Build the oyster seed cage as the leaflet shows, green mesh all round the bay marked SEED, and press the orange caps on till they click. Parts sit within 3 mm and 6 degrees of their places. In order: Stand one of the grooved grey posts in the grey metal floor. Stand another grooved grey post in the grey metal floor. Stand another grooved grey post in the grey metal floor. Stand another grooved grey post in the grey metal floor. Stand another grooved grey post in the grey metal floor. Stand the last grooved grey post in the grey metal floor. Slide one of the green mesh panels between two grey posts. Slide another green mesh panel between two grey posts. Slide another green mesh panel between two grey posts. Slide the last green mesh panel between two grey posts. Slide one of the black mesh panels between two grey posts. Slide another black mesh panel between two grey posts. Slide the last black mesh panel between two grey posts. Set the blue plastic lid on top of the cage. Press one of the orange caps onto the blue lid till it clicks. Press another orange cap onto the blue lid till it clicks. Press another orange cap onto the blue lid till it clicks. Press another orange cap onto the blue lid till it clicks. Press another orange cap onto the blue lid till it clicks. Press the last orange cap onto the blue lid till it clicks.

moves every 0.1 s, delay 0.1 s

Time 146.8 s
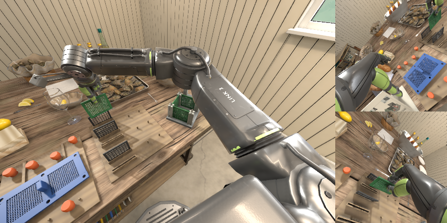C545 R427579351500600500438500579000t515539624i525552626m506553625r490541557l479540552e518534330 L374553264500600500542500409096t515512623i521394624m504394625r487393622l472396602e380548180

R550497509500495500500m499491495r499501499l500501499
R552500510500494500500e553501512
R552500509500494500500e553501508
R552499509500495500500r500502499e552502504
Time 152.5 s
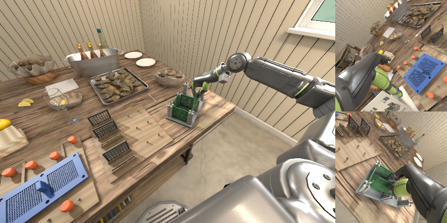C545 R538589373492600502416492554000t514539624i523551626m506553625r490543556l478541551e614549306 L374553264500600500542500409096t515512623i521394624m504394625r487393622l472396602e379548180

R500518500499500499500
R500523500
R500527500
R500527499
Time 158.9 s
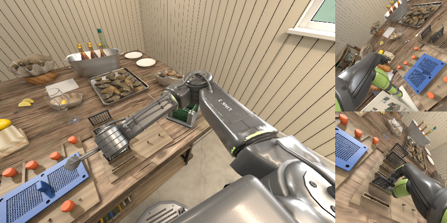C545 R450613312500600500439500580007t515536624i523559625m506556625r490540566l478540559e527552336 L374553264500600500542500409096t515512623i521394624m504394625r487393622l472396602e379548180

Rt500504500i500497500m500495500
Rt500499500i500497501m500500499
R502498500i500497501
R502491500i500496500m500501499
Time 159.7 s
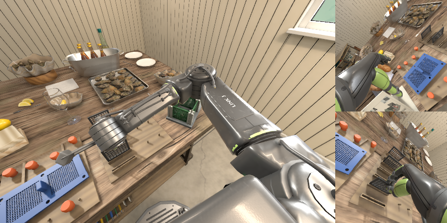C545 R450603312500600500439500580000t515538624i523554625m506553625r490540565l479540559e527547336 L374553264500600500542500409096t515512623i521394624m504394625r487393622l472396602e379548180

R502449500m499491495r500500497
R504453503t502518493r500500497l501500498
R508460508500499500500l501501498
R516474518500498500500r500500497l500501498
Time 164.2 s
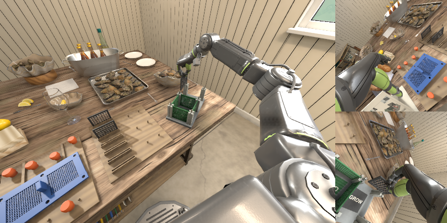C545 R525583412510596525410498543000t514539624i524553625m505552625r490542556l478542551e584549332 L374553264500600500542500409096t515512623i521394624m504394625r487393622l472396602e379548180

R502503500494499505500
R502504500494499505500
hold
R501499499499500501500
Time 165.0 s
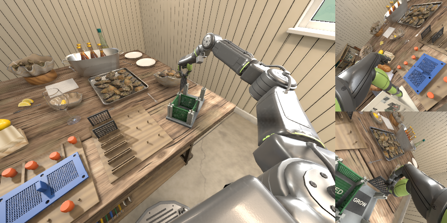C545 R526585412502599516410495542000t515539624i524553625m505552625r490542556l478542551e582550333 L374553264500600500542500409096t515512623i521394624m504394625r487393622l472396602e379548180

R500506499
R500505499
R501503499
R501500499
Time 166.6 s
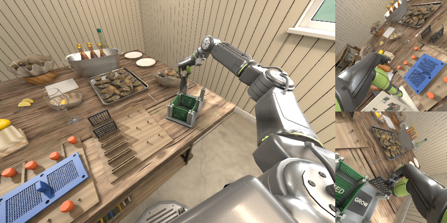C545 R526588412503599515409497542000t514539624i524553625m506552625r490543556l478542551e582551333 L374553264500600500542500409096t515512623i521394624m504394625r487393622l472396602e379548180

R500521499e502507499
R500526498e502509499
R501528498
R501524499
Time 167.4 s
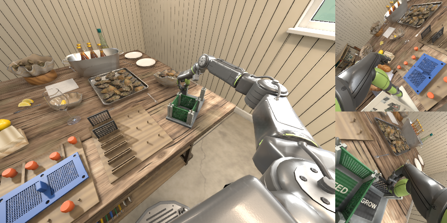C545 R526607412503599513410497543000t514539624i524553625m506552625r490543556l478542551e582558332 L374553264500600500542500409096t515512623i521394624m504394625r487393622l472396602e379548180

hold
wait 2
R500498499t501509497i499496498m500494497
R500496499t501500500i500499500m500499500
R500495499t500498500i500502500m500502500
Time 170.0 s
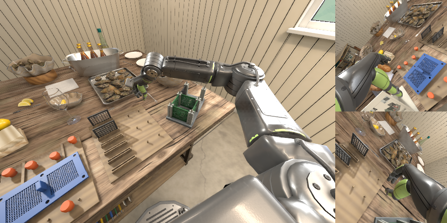C545 R468591370502600506425498566021t515529624i524565626m507565625r490540566l479539559e560547339 L374553264500600500542500409096t515512623i521394624m504394625r487393622l472396602e379548180

R459498469498506501500e458494500 Le501498499
R459499469499506501500e456495497
R460501469499506501500e456499495 Le499503502
R461498470499505502500e458499493
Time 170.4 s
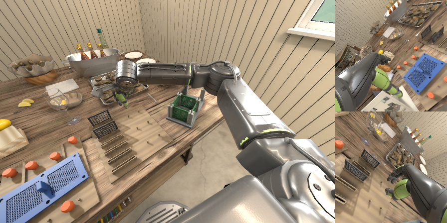C545 R449591356502600503431499572021t515529624i524565626m507565625r490540566l479539559e542545339 L374553264500600500542500409096t515512623i521394624m504394625r487393622l472396602e379548180

R464502472498505502500e460500491
R469511476498505501500 Le500502500
R474516480499504500500
R483518486
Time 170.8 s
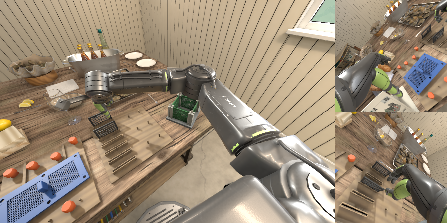C545 R433595344500600500437500578021t515529624i524565626m507565625r490540566l479539559e524547335 L374554264500600500542500409096t515512623i521394624m504394625r487393622l472396602e380549180

R492514493
R499509498500500501500
hold
hold
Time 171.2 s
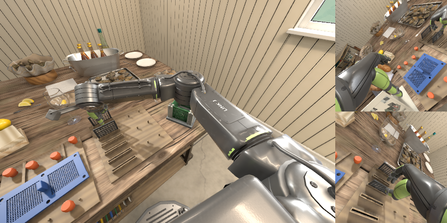C545 R428601340500600500439500579021t515529624i524565626m507565625r490540566l479539559e519551333 L374553264500600500542500409096t515512623i521394624m504394625r487393622l472396602e380548180

hold
R501505499
R501512500500501500500e498504499
R501518500e499506499
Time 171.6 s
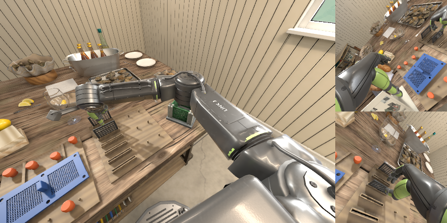C545 R427602340500600500439500579021t515529624i524565626m507565625r490540566l479539559e519552333 L374553264500600500542500409096t515512623i521394624m504394625r487393622l472396602e379548180

R501520500t500504501i500494500m500496501
R501519500t500504501
R501514500t500505500i500494500m500496500
R501507499t500506500i500494500m500494500
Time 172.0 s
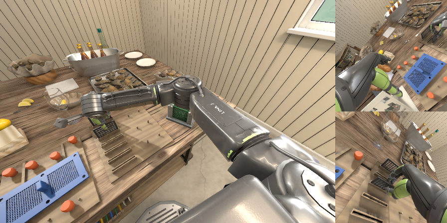C545 R427610340501600500439501580015t515531625i524561626m507562626r490540566l479539559e518555332 L374553264500600500542500409096t515512623i521394624m504394625r487393622l472396602e379548180

Rt500507500i500494500m500494500
Ri500493500
R502499500t500506499m500494499
Rt500505498i499496498m500498499
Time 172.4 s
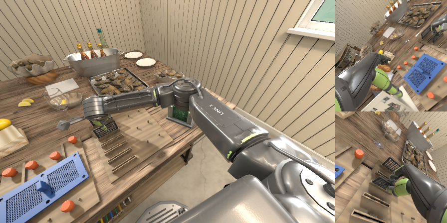C545 R427612340500600500439500580003t515537625i524554626m507556626r490540566l479539559e518556332 L374553264500600500542500409096t515512623i521394624m504394625r487393622l472396602e379548180

Rt501513496i498493497m499495498r500500498l500501499
Rt502520492i497490495m499493496r500500497l500500497
Rt502522491i497489495m499492495
Ri497488495m499491495r500500497l501500497
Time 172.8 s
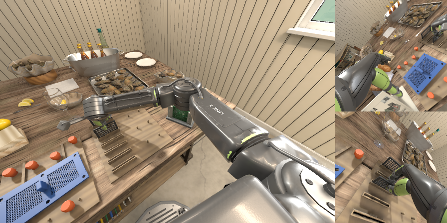C545 R427613340500600500439500580000t515539625i524553626m506554625r490540565l479539558e518556332 L374553264500600500542500409096t515512623i521394624m504394625r487393622l472396602e379548180

Rr500500497
Rl501501498
Rm500491496r500500497l500500498
R502498500
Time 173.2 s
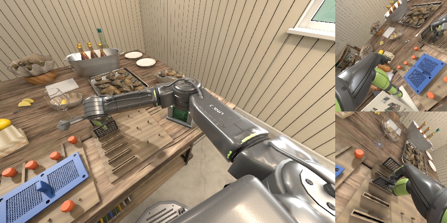C545 R428613340500600500439500580000t515540624i524553626m506554625r490540561l479540555e518556332 L374553264500600500542500409096t515512623i521394624m504394625r487393622l472396602e379548180

Rr500500497l500500498
hold
hold
R501491499r499501498l500501499
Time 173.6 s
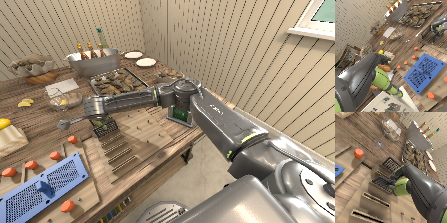C545 R428612340500600500439500580000t515540624i524553626m507554625r491540558l479540553e519556332 L374553264500600500542500409096t515512623i521394624m504394625r487393622l472396602e379548180

R501481499
R501472500
R501464500
R502456499r500502499l500501499e500476500
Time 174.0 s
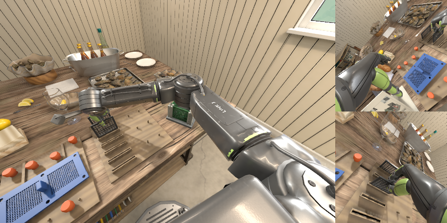C545 R428604340500600500440500580000t515540624i524553626m507554625r490541557l479541552e519553333 L374553264500600500542500409096t515512623i521394624m504394625r487393622l472396602e379548180

R502451499e499471499 Le501500499
R504453501500501500500
R509461503500502500500
R517470510500505500500
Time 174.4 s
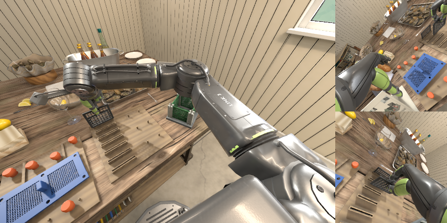C545 R429584341500600500440500580000t515540624i524553626m507554625r490543556l478542551e519542333 L374553264500600500542500409096t515512623i521394624m504394625r487393622l472396602e380548180

R527483517500507500500
R536492523500509500500
R542497527500511500500e532497509
R544499528501512500500e535498508
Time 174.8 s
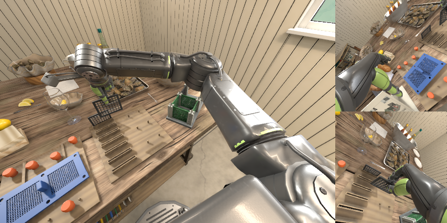C545 R441578349500600500450500587000t515540624i524553626m507554625r490543556l478542551e528539335 L374553264500600500542500409096t515512623i521394624m504394625r487393622l472396602e379548180

R544499527501512500500e533499506
R544499527500511500500e533502505
R544499528500511500500e533501503
R544499528500512500500
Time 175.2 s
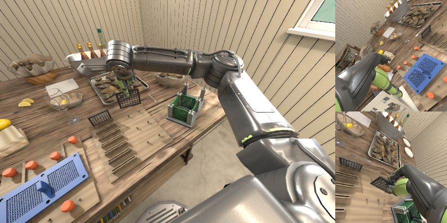C545 R460578362500600501466499594000t515540624i524553626m507554625r490543556l478542551e543539338 L374553264500600500542500409096t515512623i521394624m504394625r487393622l472396602e379549180

R544499527500512500500
R544498527501512500500
R544499528501512500500
R544499528500511500500e526501497
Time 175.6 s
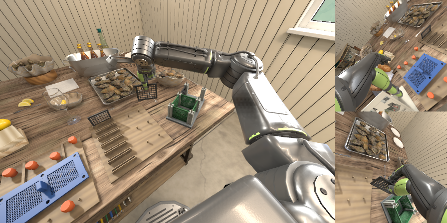C545 R479578374500600502484498599000t515540624i524553626m507554625r490543556l478542551e557540338 L374553264500600500542500409096t515512623i521394624m504394625r487393622l472396602e379548180

R544499527500511500500e524499496
R544498527501512500500e524500495
R545499528501512500500e522502495
R545499528500512500500e519501495
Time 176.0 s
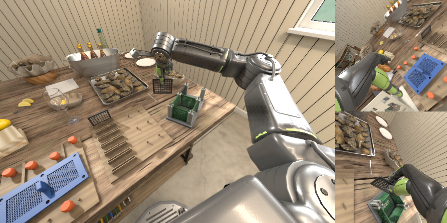C545 R498578387500600502502498600000t515540624i524553626m507554625r490543556l478542551e568540337 L374553264500600500542500409096t515512623i521394624m504394625r487393622l472396602e379549180

R544500527500512500500
R544499527501511500500
R544498527501511500500t503520492
R544498527501512500500
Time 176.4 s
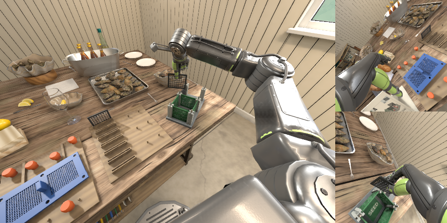C545 R517578399501600502519498598000t515540624i524553626m507554625r490543556l478542551e576541335 L374553264500600500542500409096t515512623i521394624m504394625r487393622l472396602e379548180

R543499527501512500500e506499498
R542501526501511499500e505498498
R540502524501510500500
R535506521500509500500
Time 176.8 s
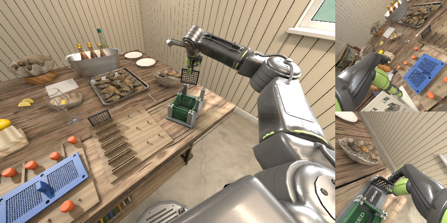C545 R535578411501600503536497593000t515540624i524553626m507554625r490543556l478542551e579542333 L374553264500600500542500409096t515512623i521394624m504394625r487393622l472396602e379549180

R529510518500508500500
R519513512501505500500
R510514506501503500500
R505508502
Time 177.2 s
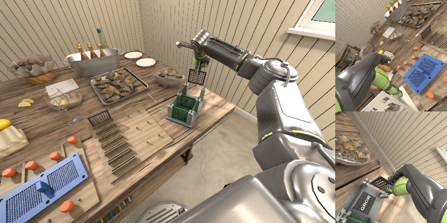C545 R546584418501600502545497589000t515540624i524553626m507554625r490543556l478542551e579544333 L374553264500600500542500409096t515512623i521394624m504394625r487393622l472396602e379549180

hold
hold
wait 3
R500499499
R499499498
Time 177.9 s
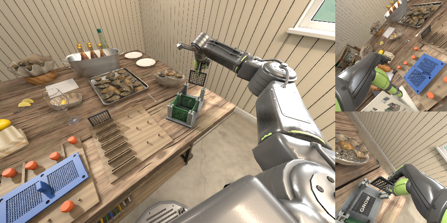C545 R547585419501600503546497589000t515540624i524553626m507554625r490543556l478542551e580545333 L374553264500600500542500409096t515512623i521394624m504394625r487393622l472396602e379549180

hold
hold
hold
R500501501500501499500
R500504502499503499500
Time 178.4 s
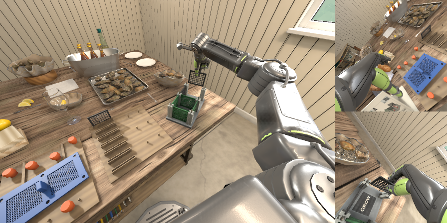C545 R546585419501600503546497589000t515540624i524553626m507554625r490543556l478542551e580545333 L374553264500600500542500409096t515512623i521394624m504394625r487393622l472396602e379548180

R499505503499503499500
R500504503499503499500
R500502501
hold
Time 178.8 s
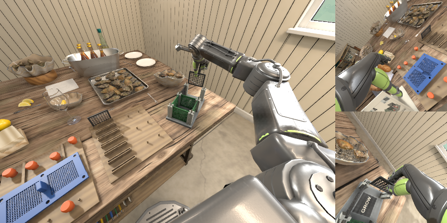C545 R546588420503600501549498587000t515540624i524553626m507554625r490543556l478542551e576546335 L374553264500600500542500409096t515512623i521394624m504394625r487393622l472396602e379548180

hold
hold
hold
R501502499
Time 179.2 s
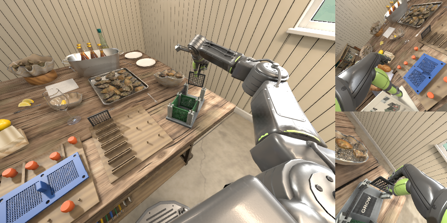C545 R546588420503600501550498587000t515540624i524553626m507554625r490543556l478542551e576546335 L374553264500600500542500409096t515512623i521394624m504394625r487393622l472396602e379549180

R501504499
R501505499499500500500
R501505499
R500503499
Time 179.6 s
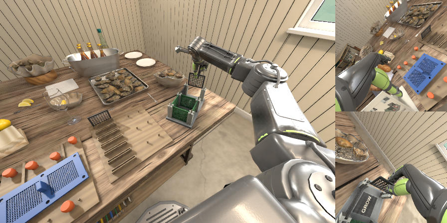C545 R546590420503600500550498587000t515540624i524553626m507554625r490543556l478542551e576547335 L374553264500600500542500409096t515512623i521394624m504394625r487393622l472396602e379549180

hold
hold
R500505500
R500511500501501500500
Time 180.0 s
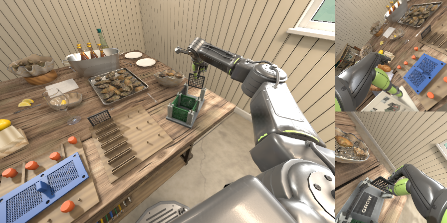C545 R546591420503600500550498587000t515540624i524553626m507554625r490543556l478542551e576547335 L374553264500600500542500409096t515512623i521394624m504394625r487393622l472396602e379549180

R501518500
R501524499e502508500
R500527499e500508500
R500527499e500509499
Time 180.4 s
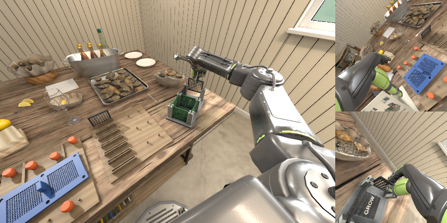C545 R546600420503600501550498586000t515540624i524553626m507554625r490543556l478542551e576550335 L374553264500600500542500409096t515512623i521394624m504394625r487393622l472396602e379549180

R500523499
R500517500t504519493i497487495m499490495
R500512500
R500508499
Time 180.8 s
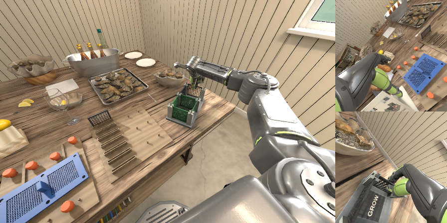C545 R546610420504600500551498586000t515540625i524553626m507554625r490543556l478542551e575554335 L374554264500600500542500409096t515512623i521394624m504394625r487393622l472396602e379549180

R500503499
R500500499
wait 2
R500499499t502511497i498494498m499496498
R500497499t500499500i500499500m500499500
R500496500t500498500i500502500m500502500
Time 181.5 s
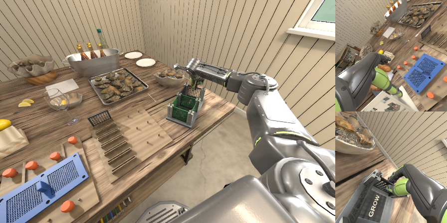C545 R546612420503600501551498586000t515539625i524553626m507554625r490543556l478542551e575555335 L374554264500600500542500409096t515512623i521394624m504394625r487393622l472396602e379549180

R500494500t500496500i500504500m500504500
R500487499t500491499i500512499m500511499r500499502l500499501
R501479499t500490499i500513500m500510500r500497503l501497503
R499469498500499500500t500494499i500508499m500506500r500498506l501498505
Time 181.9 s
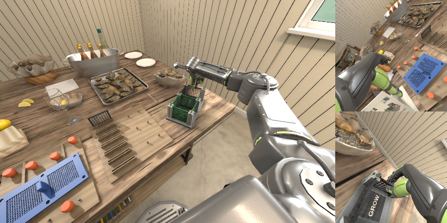C545 R545609420503600501550498586008t515535625i524557626m507558625r490542556l478541551e575554335 L374554264500600500542500409096t515512623i521394624m504394625r487393622l472396602e379549180

R495463496500498500500t500498500r500499504
R486467492500496500500r500500503l500500502
R476477488500494500500i500499500r500500502l500501503e498488500
R464488483499491500500t500501500r500500502
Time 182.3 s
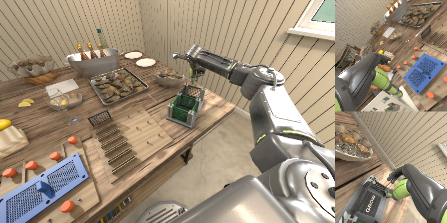C545 R542595418503600501547498588021t515528624i524565625m507564625r490540562l479539556e576549335 L374554264500600500542500409096t515512623i521394624m504394625r487393622l472396602e379549180

R456495479499489500500r500500502
R452499477500488501500r500500502l500500502
R452500477500487501500r500500502
R452499478500487500500r500500502e486497503
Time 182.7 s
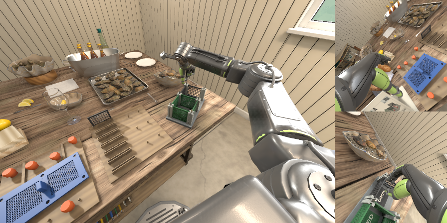C545 R524592410503600501533498594020t515529624i524564625m507564625r490540564l478540558e573547336 L374553264500600500542500409096t515512623i521394624m504394625r487393622l472396602e379548180

R453499478499488500500l501499501e482496504
R452498477499488501500e481499504
R452499477499488501500e478499504
R452500478500487500500e477499503
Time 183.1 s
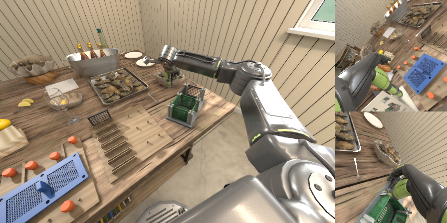C545 R502592400502600501514499599020t515529624i524564625m507564625r490540566l479539560e565547338 L374553264500600500542500409096t515512623i521394624m504394625r487393622l472396602e379548180

R453499478500487500500e474499503
R453499477500488501500
R453499477500488501500
R453500478499488500500
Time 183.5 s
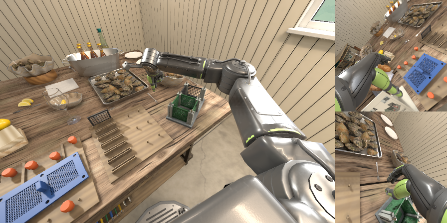C545 R481592390502600501495499600020t515529624i524564625m507564625r490540566l479539560e554546339 L374553264500600500542500409096t515512623i521394624m504394625r487393622l472396602e379548180

R453499478499488500500
R453499477500487501500e469497497
R453499477500487501500
R453498478500488501500
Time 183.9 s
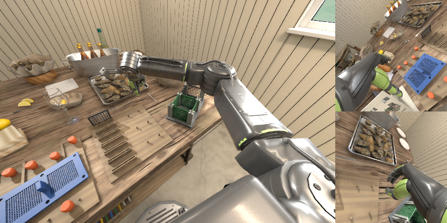C545 R460592380501600500476500597020t515529624i524564625m507564625r490540566l479539560e540546338 L374553264500600500542500409096t515512623i521394624m504394625r487393622l472396602e379548180

R453499477500488501500
R453499478500488500500
R454499478500488500500
R455500478500488501500e464499484
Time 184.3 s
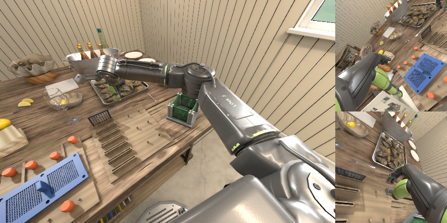C545 R438592371501600500459500591020t515529624i524564625m507564625r490540566l479539560e524547335 L374553264500600500542500409096t515512623i521394624m504394625r487393622l472396602e379548180

R458503479500488501500 Le501499499
R463507482500490501500
R468512485500492501500
R480518490500494500500
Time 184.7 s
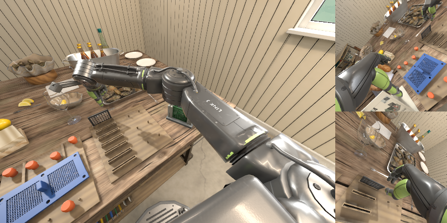C545 R419594362500600500443500582020t515529624i524564625m507564625r490540566l479539560e509547327 L374553264500600500542500409096t515512623i521394624m504394625r487393622l472396602e380548180

R491516494
R498509498
R501502500
hold
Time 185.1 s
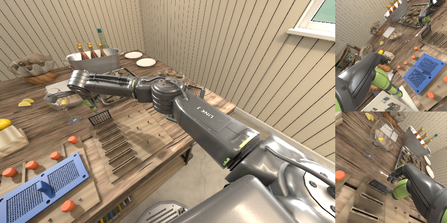C545 R413601359501600500439501579020t515529624i524564625m507564625r490540566l479539560e503551323 L375553264500600500542500409096t515512623i521394624m504394625r487393622l472396602e380548180

hold
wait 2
R502498500
R503498500
hold
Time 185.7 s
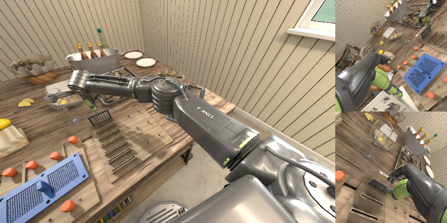C545 R413601359500600500439500579020t515529624i524564625m507564625r490540566l479539560e503551324 L374553264500600500542500409096t515512623i521394624m504394625r487393622l472396602e380548180

hold
hold
R500505499
R500512499
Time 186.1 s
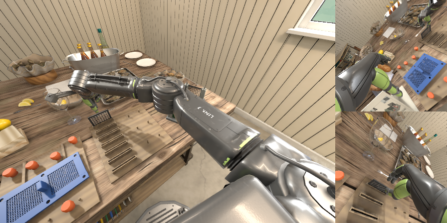C545 R413601359500600500439500579020t515529624i524564625m507564625r490540566l479539560e503551324 L374553264500600500542500409096t515512623i521394624m504394625r487393622l472396602e380548180

R500518499
R500520499t500505500i500496500m500495500
R501518499
R501514499i500495500m500495500
